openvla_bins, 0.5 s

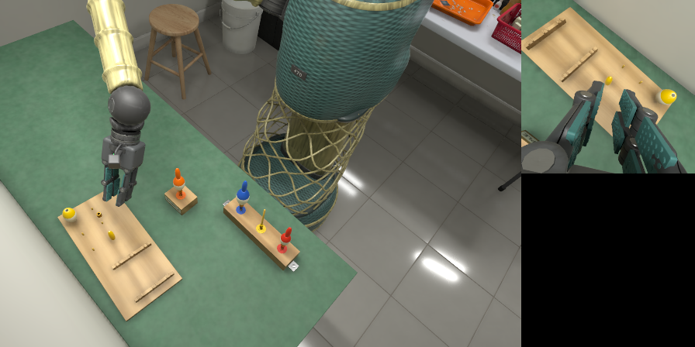R -354 50 879, -28 86 42, -93 -35 10, 23. Base. Camera 1735, 13 -55 -82

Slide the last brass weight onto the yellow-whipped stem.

68 153 159 126 135 137 52 128 128 128
